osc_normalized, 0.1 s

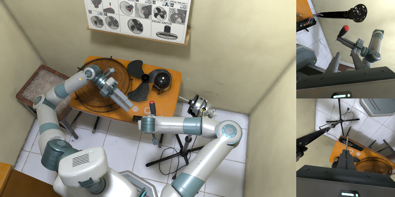R 480 -3 895, 37 10 -92, -55 83 -13, 4. L 458 138 998, -17 -93 -34, 19 -37 91, 46. Base. Camera 37 -262 2259, 36 24 -90, 50 -87 -3

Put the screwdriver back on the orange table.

[0.071, 0.011, -0.065, 0.151, 0.007, -0.246, 1.00, 0.000, 0.002, 0.000, 0.000, 0.000, 0.000, 0.28, 0.000, 0.000, 0.000]
